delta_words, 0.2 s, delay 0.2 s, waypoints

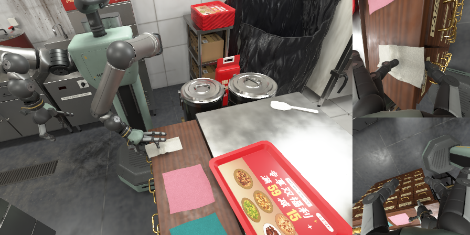R -587 549 567, 0 100 0, 7 0 100, 56, tips 0 -37 145, 23 101 131, 0 36 147, -23 101 130. L -202 739 580, 64 76 -14, -77 62 -16, 55, tips 0 37 145, 23 -103 129, 0 -36 147, -23 -102 129. Camera 729, -7 67 73, 99 11 0

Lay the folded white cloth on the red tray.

R right 0 tipaway 0 close 1t500500500i500502499m500500499r500502499 L left 3 tipaway 0 close 2t500498500i500501500m500502500r500500500
